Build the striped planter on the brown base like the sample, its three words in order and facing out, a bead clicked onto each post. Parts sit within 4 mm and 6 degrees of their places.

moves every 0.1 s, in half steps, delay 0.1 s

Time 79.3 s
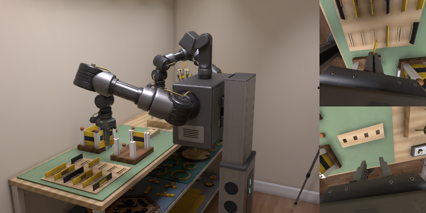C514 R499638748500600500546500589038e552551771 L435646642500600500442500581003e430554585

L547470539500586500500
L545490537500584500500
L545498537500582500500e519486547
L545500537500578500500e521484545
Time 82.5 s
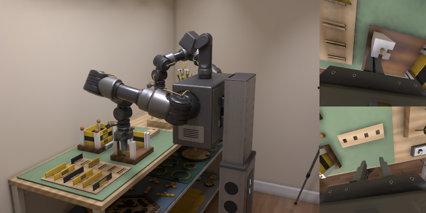C514 R499638748500600500546500589038e553551771 L452670657500600500545500589003e432569609

L500500500500500500518
hold
hold
hold
L500488500
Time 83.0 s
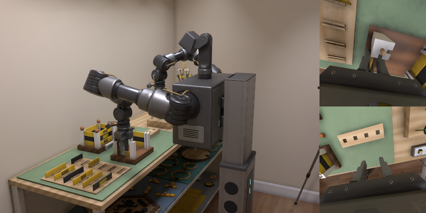C514 R499638748500600500546500589038e553551771 L452671657500600500545500589021e432569609

L500464500e507468496
L494432500500496500500e511442485
L486402499500488500500
L466396498500474500500
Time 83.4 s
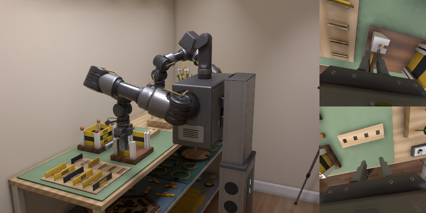C514 R499638748500600500546500589038e553551771 L452661657500600500543500590021e434558605

L444410496500460500500
L418440497499442498500
L392472498499422498500
L377508495500410500500
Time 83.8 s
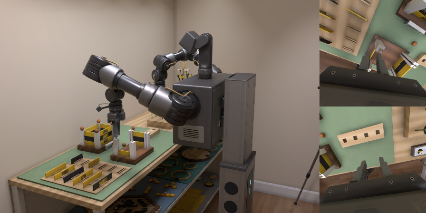C514 R499638747500600500546500589038e553551771 L438644656500600500511500599021e434553599

L363532494500400500500e483544502
L363552494500400500500
L366568494498404501500
L384576494498416501500
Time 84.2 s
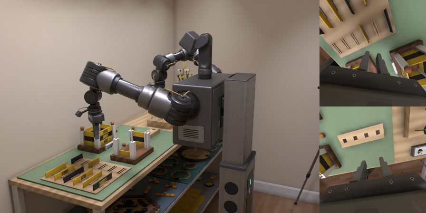C514 R499638747500600500546500589038e553551771 L411651655501600500444501583021e431565601

L405578497500430503500
L432566498500450503500
L456548498500468503500
L476526500500484503500
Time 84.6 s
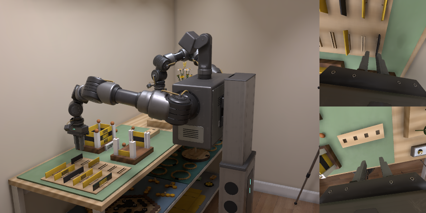C514 R499638748500600500546500589038e553551771 L393666654501600500413501550021e431579610

L491512502500494503500
hold
hold
hold
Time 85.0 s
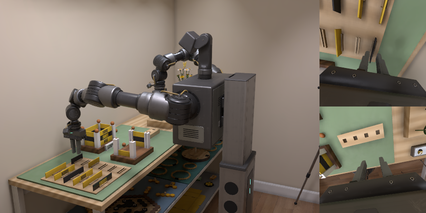C514 R499638748500600500546500589038e553551771 L391668655500600500411500545021e431581611

hold
L500512500
L501524502
L501534502
L500532500
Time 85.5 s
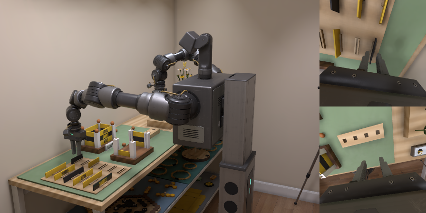C514 R499638748500600500546500589038e553551771 L391671655500600500411500546021e431584611

L500524500
L500514500
L500506500
hold
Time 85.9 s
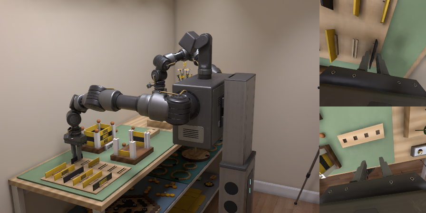C514 R499638748500600500546500589038e553551771 L391676655500600500411500546021e431586612

hold
L500500500500500500479
hold
hold
hold
